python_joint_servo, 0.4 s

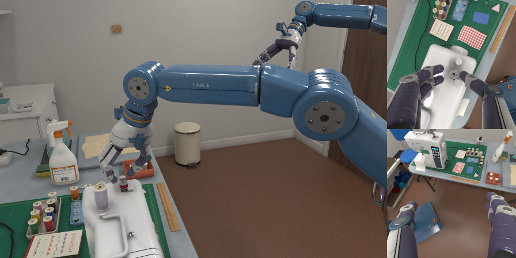R joints 172 24 77 18 -79 20, 549 -248 1228, 29 63 -73, 89 -45 -4, 126, tips 0 -75 146, 12 74 147, -12 74 147. L joints 138 16 48 -8 -67 50, 719 383 1078, 37 0 -93, -44 -88 -17, 28, tips 0 23 146, 12 -22 146, -12 -22 146. Torso joints 608. Camera 278 866 1433, 44 -82 -37, -89 -46 -1
right.servo_j([2.997, 0.411, 1.341, 0.316, -1.377, 0.341])
right.gripper.move(0.126)
right.move_thumb(0.000, -0.075, 0.146)
right.move_index(0.012, 0.074, 0.147)
right.move_middle(-0.012, 0.074, 0.147)
left.servo_j([2.417, 0.288, 0.835, -0.132, -1.174, 0.876])
left.gripper.move(0.028)
left.move_thumb(0.000, 0.023, 0.146)
left.move_index(0.012, -0.022, 0.146)
left.move_middle(-0.012, -0.022, 0.146)
torso.move(0.608)

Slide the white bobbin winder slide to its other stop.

left.servo_j([2.458, 0.299, 0.884, -0.197, -1.157, 0.603])
left.move_index(0.012, -0.023, 0.146)
left.move_middle(-0.012, -0.023, 0.146)
